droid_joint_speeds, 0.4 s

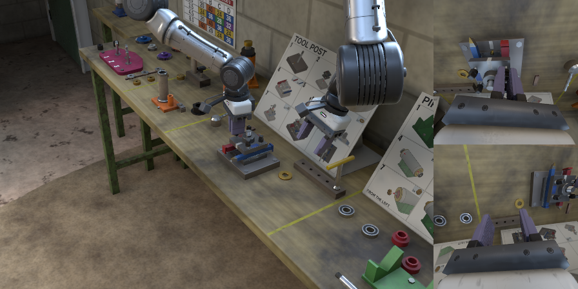R joints -34 38 -33 116 31 -72 30, 43 -211 169, -30 23 -92, -7 96 27, 50. L joints -30 14 -58 96 -19 -69 47, -9 33 104, 1 0 -100, 30 96 0, 9. Torso joints 711. Base. Camera -717 -904 818, 47 69 -55, 82 -57 -1

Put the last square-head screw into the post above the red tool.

[0.07, 0.06, -0.24, 0.06, -0.45, 0.01, -0.27, 0.47, 0.49, 0.20, -0.67, 0.00, 0.27, -0.15, -1.51, 1.00, 0.000, 0.000, 0.000, 0.000]
